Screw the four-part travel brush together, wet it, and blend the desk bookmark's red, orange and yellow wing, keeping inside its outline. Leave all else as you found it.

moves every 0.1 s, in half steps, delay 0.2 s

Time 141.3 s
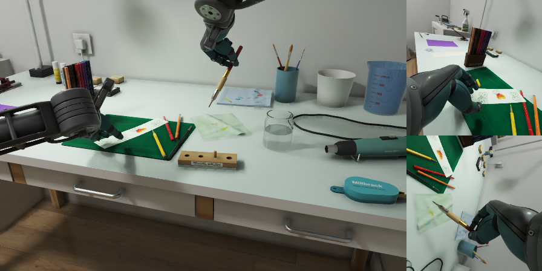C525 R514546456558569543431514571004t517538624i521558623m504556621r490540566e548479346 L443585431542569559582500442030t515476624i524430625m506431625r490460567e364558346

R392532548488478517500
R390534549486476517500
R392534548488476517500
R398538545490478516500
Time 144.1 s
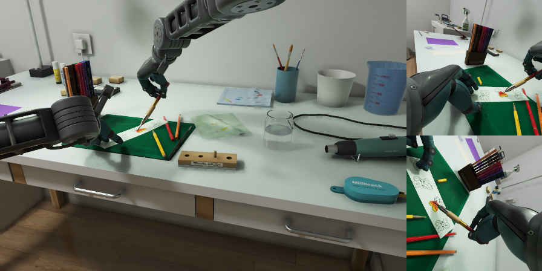C525 R470573473525587542409506542004t517538624i521558623m504556621r490540566e516497368 L443588431542569559581500442030t515476624i524430625m507431625r490460567e363558345

Lm499499501
Lm499498501
hold
hold
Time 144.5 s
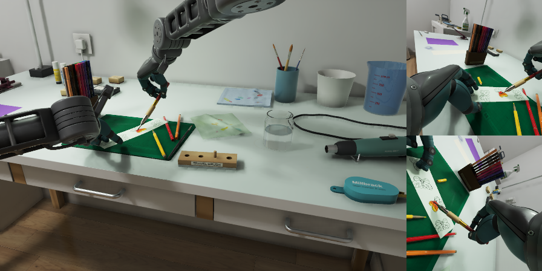C525 R470573473525587542409506542004t517538624i521558623m504556621r490540566e516497368 L443588431542569559581500442030t515476624i524430625m507431625r490460567e363558345

hold
Lm499498502
hold
hold
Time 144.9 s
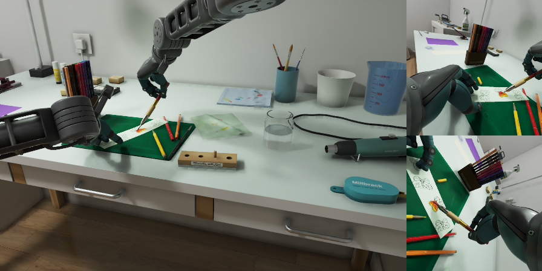C525 R470573473525587542409506542004t517538624i521558623m504556621r490540566e516497368 L443588431542569559581500442030t515476624i524430625m507431625r490460567e363558345

hold
R501506497
R501508497 L497508497m499497501
R501508497 L497510497
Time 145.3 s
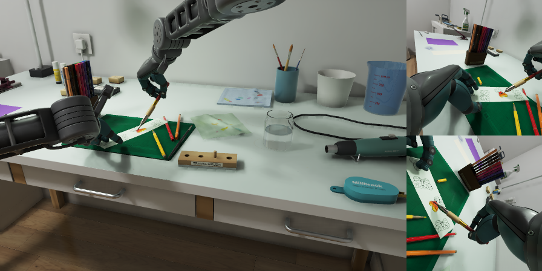C525 R470573473525587542409506541004t517538624i521558623m504556621r490540566e516497368 L443588431542569559581500442030t515476624i524430625m506431625r490460567e363558345

R500504500
R501504497
R505502496
R506500495 L498510496m499496501
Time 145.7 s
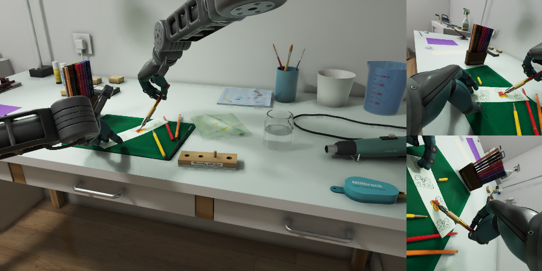C525 R470574473525587542409506542004t517538624i521558623m504556621r490540566e516498368 L443588431542569559581500442030t515476624i524430625m506432625r490460567e363558345

R505500497
R500500500
R495502503 Lm499496502
R491500504
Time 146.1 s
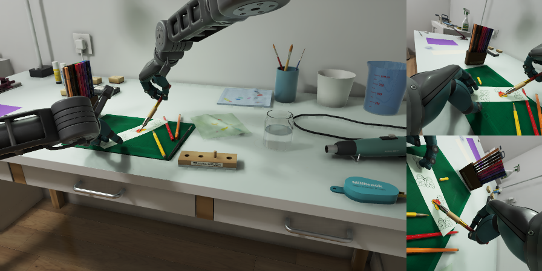C525 R471574472525587542409506542004t517538624i521558623m504556621r490540566e517498368 L443588431542569559581500442030t515476624i524430625m506431625r490460567e363558345

R491500504
R493500503
R496502502
R502502499
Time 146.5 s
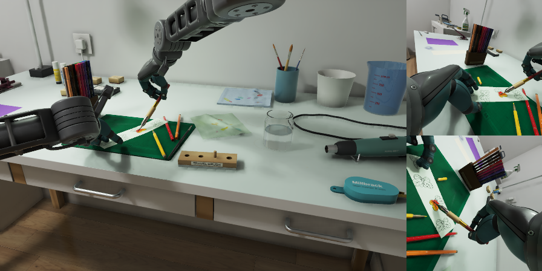C525 R470574473525587542409506541004t517538624i521558623m504556621r490540566e515498368 L443588431542569559581500442030t515476624i524430625m506431625r490460567e363558345

R506500495
R510500493
R512500492
R507500497
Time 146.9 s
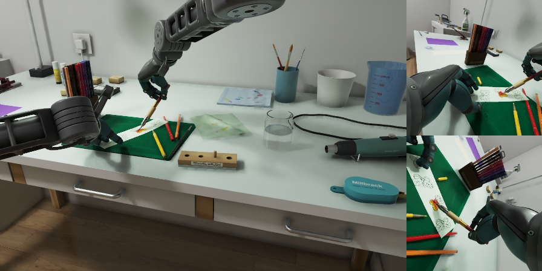C525 R471574473525587542409506542004t517538624i521558623m504556621r490540566e516498368 L443588431542569559581500442030t515476624i524430625m506431625r490460567e363558345

R504500498 Lm498496502
hold
hold
hold
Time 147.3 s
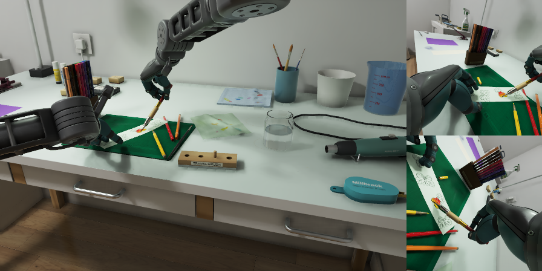C525 R472574473525587542409506542004t517538624i521558623m504556621r490540566e517498368 L443588431542569559581500442030t515476624i524430625m506431625r490460567e363558345

hold
Lm499496503
hold
hold
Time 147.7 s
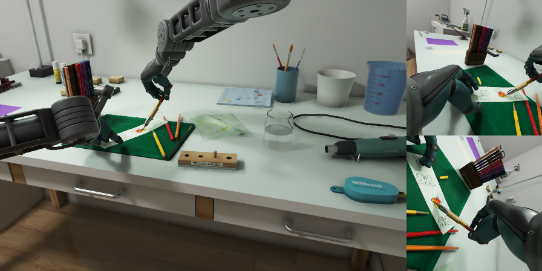C525 R472574473525587542409506542004t517538624i521558623m504556621r490540566e517498368 L443588431542569559581500442030t515476624i524430625m506431625r490460567e363558345

R496500500 Lm499495502
R492500502
R490500502
R491502504
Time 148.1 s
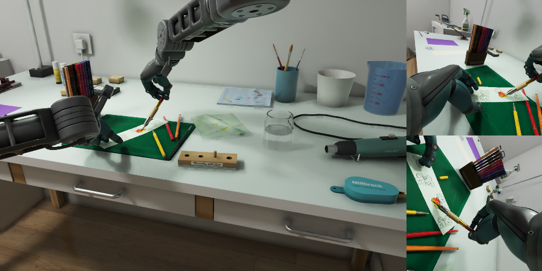C525 R472574473525587542409506542004t517538624i521558623m504556621r490540566e517498368 L443588431542569559581500442030t515476624i524430625m506431626r490460567e363558345

R491502504
R491502504
R495500503 Lm499494501
hold
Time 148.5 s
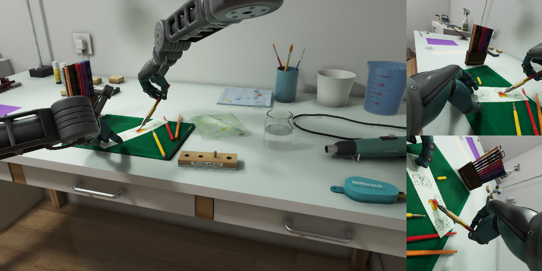C525 R470574474525587542409506542004t517538624i521558623m504556621r490540566e514499369 L443588431542569559581500442030t515476624i524430625m506431626r490460567e363558345

R504500498
R506502495
R508502494
R508502494
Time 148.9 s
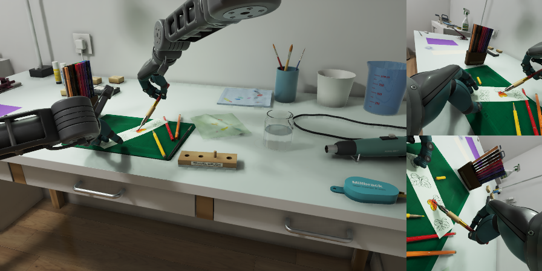C525 R470574474525587542409506542004t517538624i521558623m504556621r490540566e515499368 L443588431542569559581500442031t515476624i524430625m506430625r490460567e363558345

R508500494
R507500492
R505500496
hold
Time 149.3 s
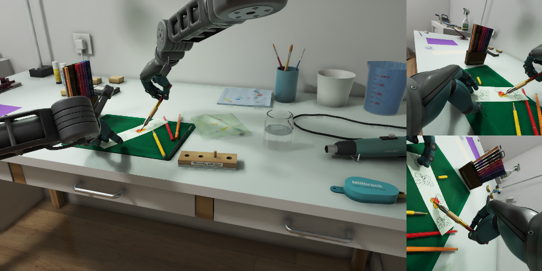C525 R472574473525587542409506542004t517538624i521558623m504556621r490540566e517499368 L443588431542569559581500442031t515476624i524430625m506430625r490460567e363558345

R497500503 Lm499496502
R493502503
R491502504
R488502503
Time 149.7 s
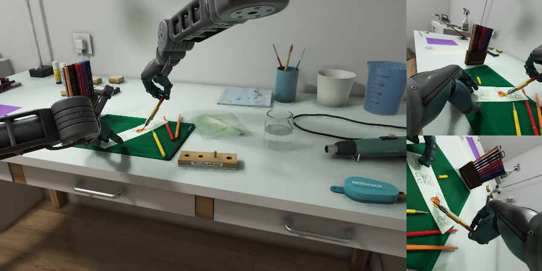C525 R472574474525587542409506542004t517538624i521558623m504556621r490540566e516499368 L443588431542569559581500442031t515476624i524430625m506430625r490460567e363558345

R491500504e488494508
R491500504
hold
R496500502
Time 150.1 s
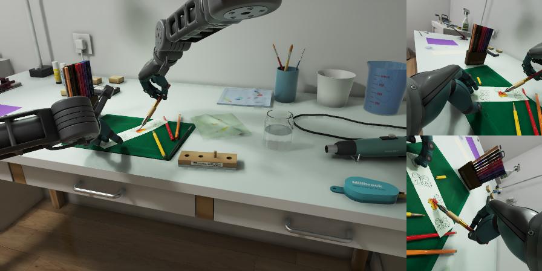C525 R470574475525587542409506542004t517538624i521558623m504556621r490540566e514498369 L443588431542569559581500442030t515476624i524430625m506431625r490460567e363558345

R504502498
R505502496 Lm499496503
R505500496
hold
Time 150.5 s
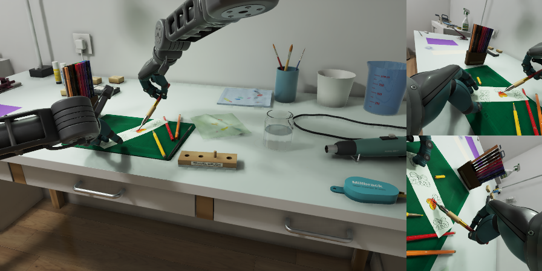C525 R471574475525587542409506542004t517538624i521558623m504556621r490540566e514499369 L443588431542569559581500442030t515476624i524430625m506431625r490460567e363558345

R500500500 Lm499495502
hold
hold
hold
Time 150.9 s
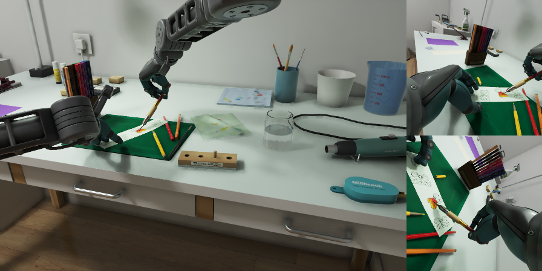C525 R471574475525587542409506542004t517538624i521558623m504556621r490540566e514498369 L443588431542569559581500442030t515476624i524430625m506431626r490460567e363558345

hold
R503500497
R506500495 Lm498495501
R510500493
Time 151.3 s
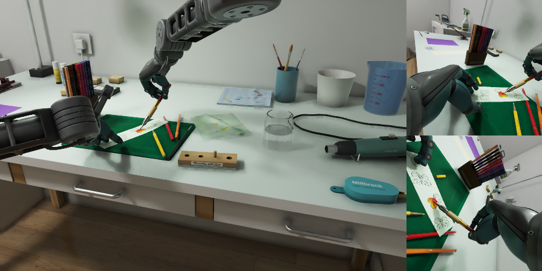C525 R471574474525587542409506541004t517538624i521558623m504556621r490540566e514498369 L443588431542569559581500442030t515476624i524430625m506431626r490460567e363558345

R508500494
R504500498 Lm499495502
hold
R493502503
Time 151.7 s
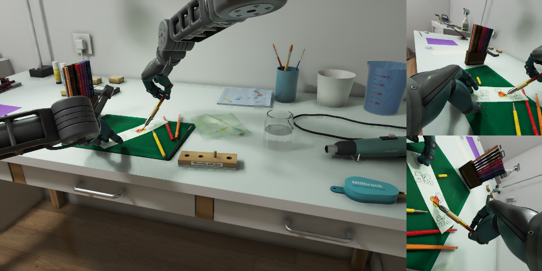C525 R473574474525587542409506542004t517538624i521558623m504556621r490540566e516498368 L443588431542569559581500442030t515476624i524430625m506430625r490460567e363558345

R489502505
R487500506
R489500505
R493502503
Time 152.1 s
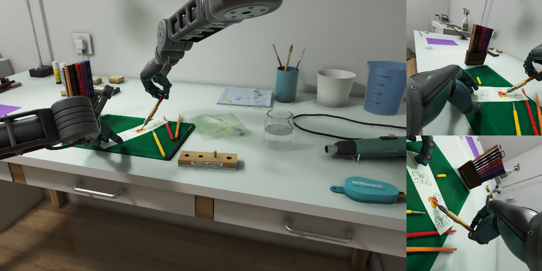C525 R471574475525587542409506542004t517538624i521558623m504556621r490540566e514499369 L443588431542569559581500442030t515476624i524430625m506431625r490460567e363558345

hold
R505502497
R508500494
R512500492
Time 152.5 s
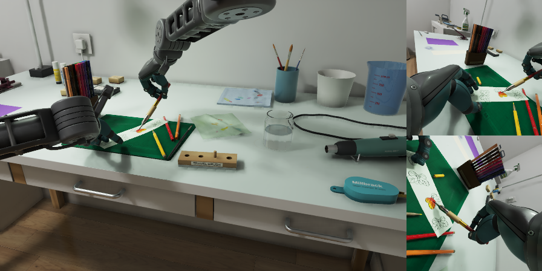C525 R470574475525587542409506542004t517538624i521558623m504556621r490540566e513499369 L443588431542569559581500442030t515476624i524430625m506431625r490460567e363558345

R510500493
R506502495
R504500498
R498500501
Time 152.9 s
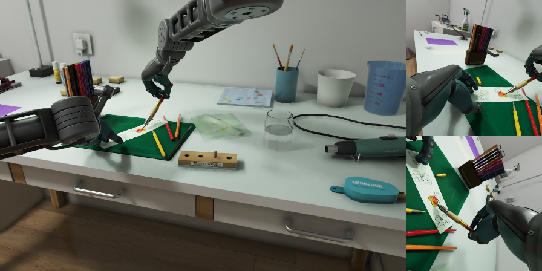C525 R473574475525587542409506542004t517538624i521558623m504556621r490540566e515499368 L443588431542569559581500442030t515476624i524430625m506431625r490460567e363558345

R495500503
R491502504
R491502504
R489502505
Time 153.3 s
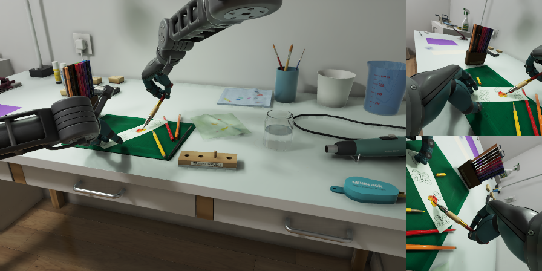C525 R472574475525587542409506542004t517538624i521558623m504556621r490540566e514499369 L443588431542569559581500442030t515476624i524430625m506431625r490460567e363558345

R488500503
R493500503
R499500503
R504500500
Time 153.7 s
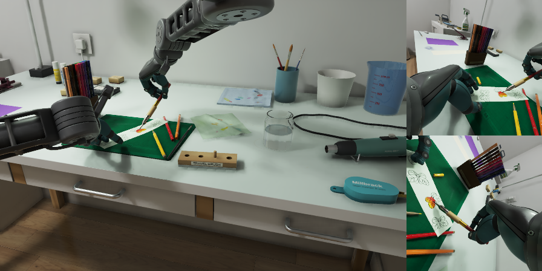C525 R470574476525587542409506542004t517538624i521558623m504556621r490540566e512500369 L443588431542569559581500442030t515476624i524430625m506431625r490460567e363558345

R506500495
R509500491
R510500493
R510502493
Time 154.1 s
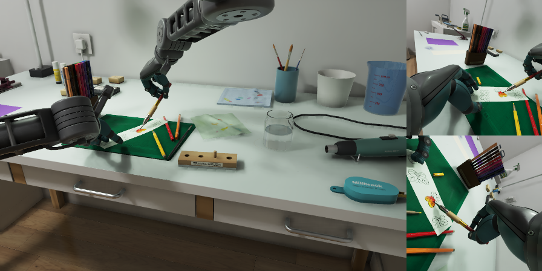C525 R472574476525587542409506542004t517538624i521558623m504556621r490540566e513500369 L443588431542569559581500442030t515476624i524430625m506431625r490460567e363558345

R508502494
hold
R501500497
hold
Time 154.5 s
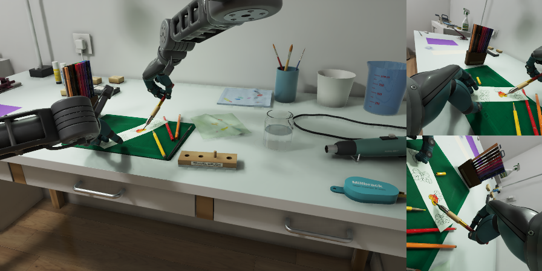C525 R474574475525587542409506542004t517538624i521558623m504556621r490540566e515500368 L443588431542569559581500442030t515476624i524430625m506430625r490460567e363558345

hold
hold
hold
hold
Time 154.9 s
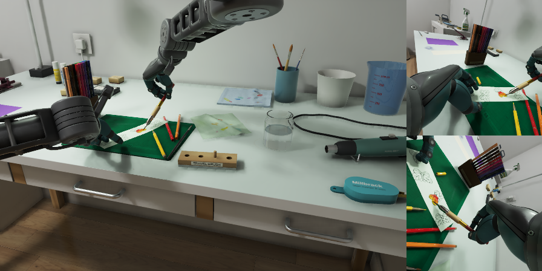C525 R473574475525587542409506542004t517538624i521558623m504556621r490540566e515500368 L443588431542569559581500442030t515476624i524430625m506430625r490460567e363558345

hold
R500500500
R496500502
R493500503
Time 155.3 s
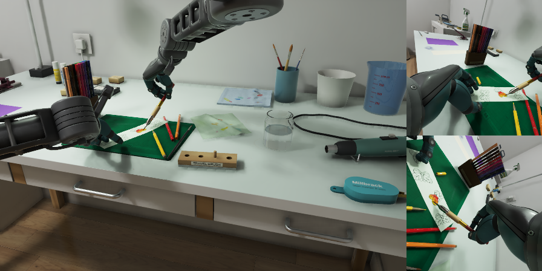C525 R474574475525587542409506542004t517538624i521558623m504556621r490540566e515500368 L443588431542569559581500442030t515476624i524430625m506430625r490460567e363558345

R489502505
R489502505
R486502504
R489500505
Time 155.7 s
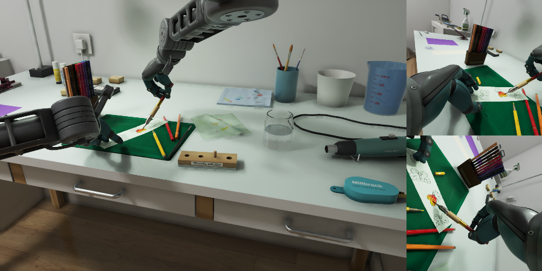C525 R472574476525587542409506542004t517538624i521558623m504556621r490540566e513500369 L443588431542569559581500442030t515476624i524430625m506431625r490460567e363558345

hold
R498500501 Lm499496503
R504500498
R508500494
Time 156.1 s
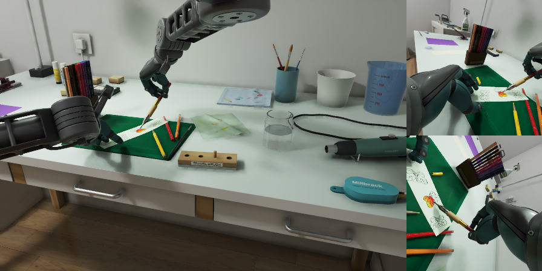C525 R471574477525587542409506542004t517538624i521558623m504556621r490540566e511500369 L443588431542569559581500442030t515476624i524430625m506431625r490460567e363558345

R512500492 Lm499495502
R512500492
R510500493e513492499
R508500494e512492497
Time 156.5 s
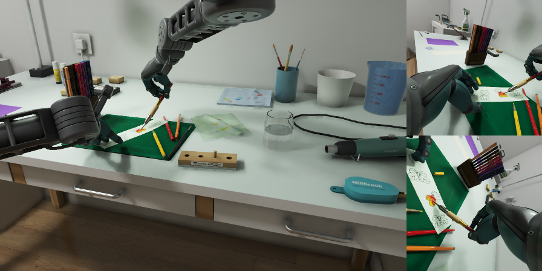C525 R473574476525587542409506542004t517538624i521558623m504556621r490540566e513500369 L443588431542569559581500442030t515476624i524430625m506431626r490460567e363558345

R507502497e505496497
Lm499495501
R496502502
R491500504 Lm499495501
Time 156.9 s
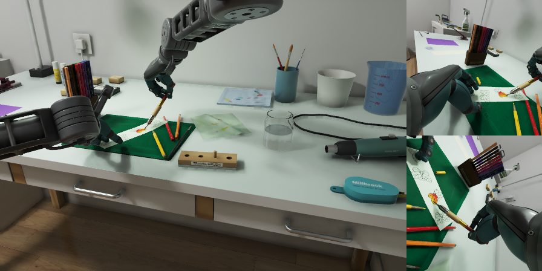C525 R474574475525587542409506542004t517538624i521558623m504556621r490540566e515499368 L443588431542569559581500442030t515476624i524430625m506431626r490460567e363558345

R489500505
R489500505 Lm499495502
R489500505
R489500505
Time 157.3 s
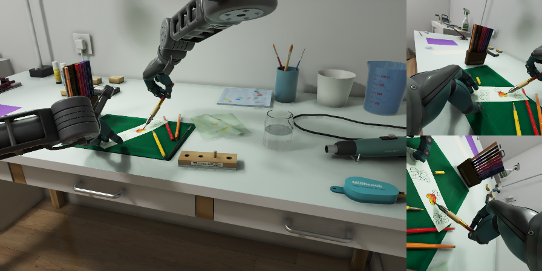C525 R473574477525587542409506542004t517538624i521558623m504556621r490540566e513500369 L443588431542569559581500442030t515476624i524430625m506430625r490460567e363558345

hold
R498502501
R505502497
R508502494
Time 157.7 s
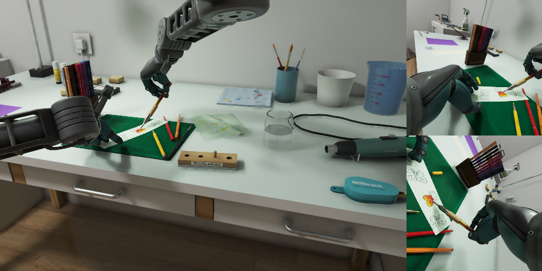C525 R471574477525587542409506542004t517538624i521558623m504556621r490540566e511500370 L443588431542569559581500442030t515476624i524430625m506430625r490460567e363558345

R510500493
R510500493
R510500493
R510500493
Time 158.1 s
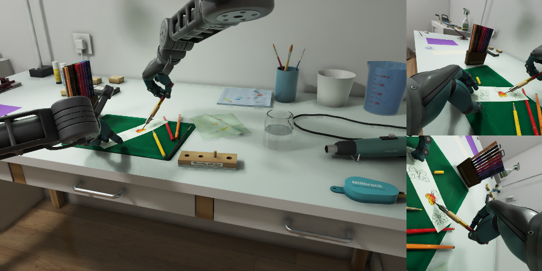C525 R473574476525587542409506542004t517538624i521558623m504556621r490540566e513500369 L443588431542569559581500442030t515476624i524430625m506430625r490460567e363558345

hold
hold
hold
hold
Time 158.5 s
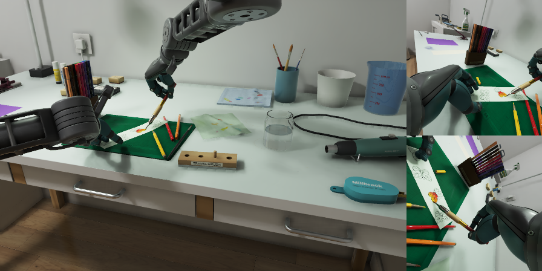C525 R475574476525587542409506542004t517538624i521558623m504556621r490540566e515500368 L443588431542569559581500442030t515476624i524430625m506430625r490460567e363558345

hold
hold
hold
hold
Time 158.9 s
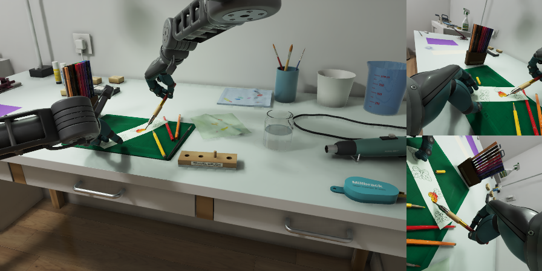C525 R475574476525587542409506542004t517538624i521558623m504556621r490540566e515500368 L443588431542569559581500442030t515476624i524430625m506430625r490460567e363558345

R500502500
R496502502 Lm498496503
R493502503
R489500505
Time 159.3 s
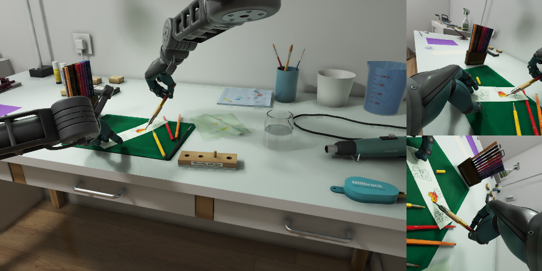C525 R475574476525587542409506542004t517538624i521558623m504556621r490540566e514500368 L443588431542569559581500442030t515476624i524430625m506430625r490460567e363558345

R489500505
R489500505 Lm499495502
R491500504
hold
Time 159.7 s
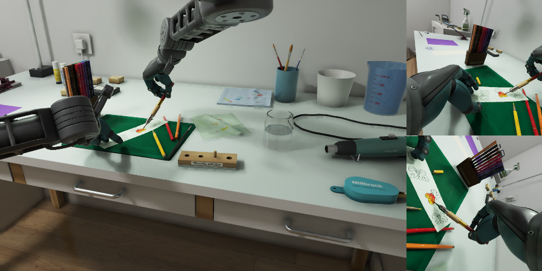C525 R472574477525587542409506542004t517538624i521558623m504556621r490540566e512500369 L443588431542569559581500442030t515476624i524430625m506431626r490460567e363558345

R500500500 Lm499495501
R505502497
R509502496
R508502494 Lm499495502
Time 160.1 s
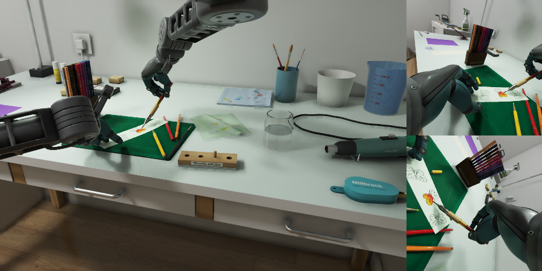C525 R472574478525587542409506542004t517538624i521558623m504556621r490540566e511501369 L443588431542569559581500442030t515476624i524430625m506431625r490460567e363558345

R507500492
R507500492
R510500493
hold
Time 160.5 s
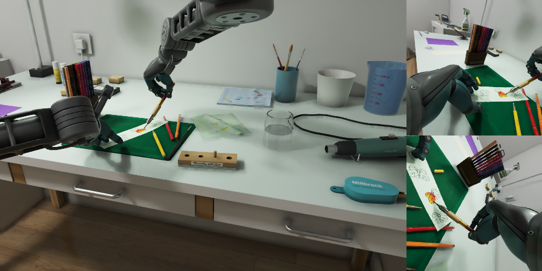C525 R474574477525587542409506542004t517538624i521558623m504556621r490540566e513500369 L443588431542569559581500442030t515476624i524430625m506431625r490460567e363558345

R500500500
R495500504
R491502504
R486502504
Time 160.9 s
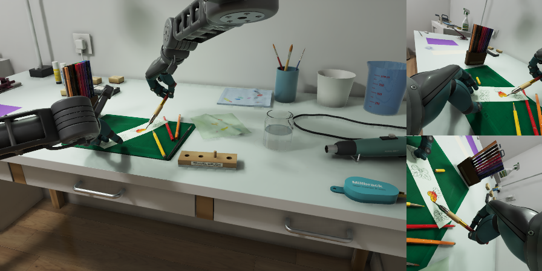C525 R475574477525587542409506542004t517538624i521558623m504556621r490540566e513500369 L443588431542569559581500442030t515476624i524430625m506431625r490460567e363558345

R489502505
hold
R500502500
R505502497
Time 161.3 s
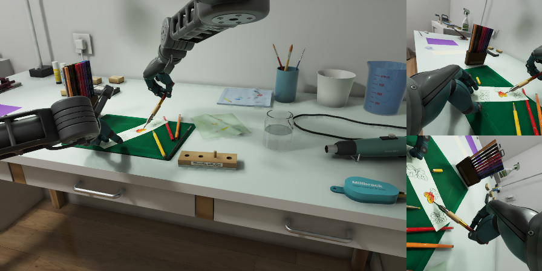C525 R473574478525587542409506542004t517538624i521558623m504556621r490540566e511501369 L443588431542569559581500442030t515476624i524430625m506431625r490460567e363558345

R509500496
R508500494
R508500494
hold
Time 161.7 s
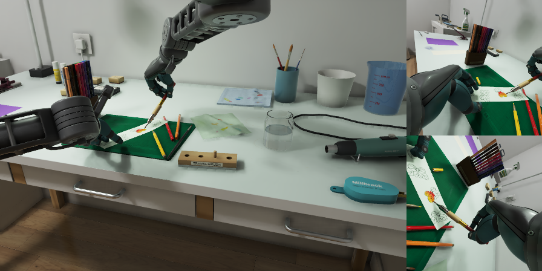C525 R474574477525587542409506542004t517538624i521558623m504556621r490540566e512501369 L443588431542569559581500442030t515476624i524430625m506431625r490460567e363558345

R502500499
R496500502
R495502503
hold
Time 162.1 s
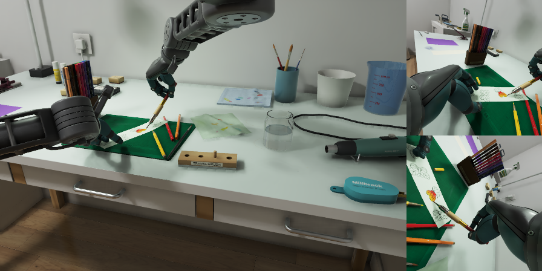C525 R475574477525587542409506542004t517538624i521558623m504556621r490540566e513501369 L443588431542569559581500442030t515476624i524430625m506431625r490460567e363558345

hold
hold
hold
hold
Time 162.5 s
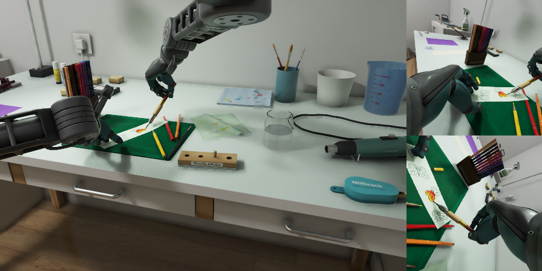C525 R475574478525587542409506542004t517538624i521558623m504556621r490540566e512501369 L443588431542569559581500442030t515476624i524430625m506431625r490460567e363558345

hold
hold
R497482499e509482500
R501464497501502502500e520470504
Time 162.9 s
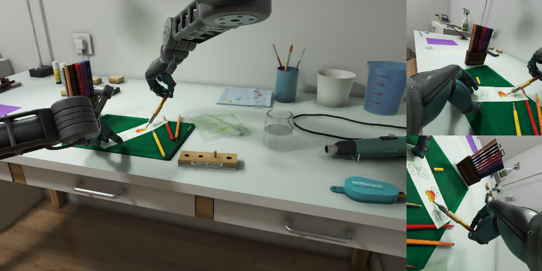C525 R475574478525587542409506542004t517538624i521558623m504556621r490540566e512501369 L443588431542569559581500442030t515476624i524430625m506431625r490460567e363558345

R515452495498510505500
R535460486495520509500 L497508497
R557480480492532515500 L497496497
R576504474490542520500 L496480495502500499500
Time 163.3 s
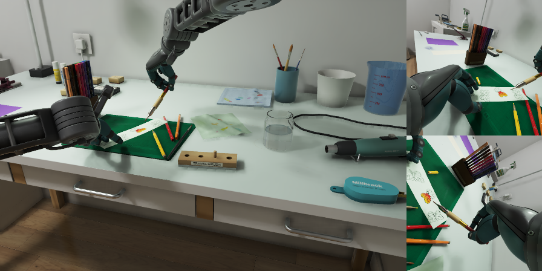C525 R477566477525588540412503547004t517538624i521558623m504556621r490540566e518495368 L443588431542569559581500442030t515476624i524430625m506431625r490460567e363558345

R585518469487550524500 L491462491511500490500
R588516470489552523500e551484472 L489454485521500484500m501503499
R589516472489552523500e546486472 L484454481528498480500m501504498
R589518469489550523500e544490471 L486456480530498479500
